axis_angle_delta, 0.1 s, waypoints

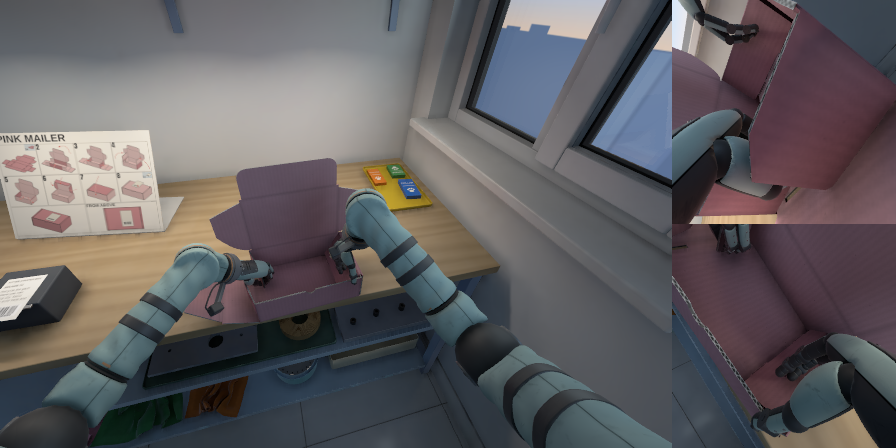R 549 -96 878, -31 -14 -94, 87 35 -34, 45, tips 14 14 106, 17 68 107, 4 75 105. L 598 118 814, 32 4 -95, -35 93 -8, 0, tips 15 -37 102, 17 -46 104, 5 -46 104. Base. Head -7 33. Camera 144 -11 1378, 76 -10 -64, -12 -99 2

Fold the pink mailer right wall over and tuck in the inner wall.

right position: 0.5 -0.3 0.3; rotation: -0.02 0.33 0.94 8.6; gripper: 4.7; thumb: -0.1 -0.8 -0.2; index: 0.0 0.6 -0.2; middle: 0.0 0.2 0.0
left position: 0.1 0.1 -1.3; rotation: 0.69 0.72 0.05 1.3; gripper: 0.0; thumb: 0.3 -2.6 -1.6; index: -0.1 2.0 -1.0; middle: 0.0 0.8 -0.4
base: 0.0 0.0 0.0
